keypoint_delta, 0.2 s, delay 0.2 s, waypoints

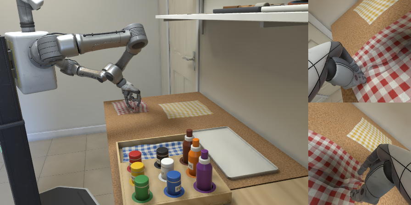R -147 522 1539, 0 100 0, 99 0 16, 23, tips 14 22 134, 16 77 135, 7 47 80, -11 43 71. L -203 543 1733, -2 100 0, -99 -2 -16, 0, tips 18 -47 134, 17 -60 137, 7 -48 68, -11 -47 60. Base. Camera 568, -1 32 95, 100 4 0

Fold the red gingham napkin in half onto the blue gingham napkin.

R501504500502500501494500499t500501500i500502500m500500500r500501500 L501500500498500500498500500t504467483i508537481m500501500r500501500 B500500501
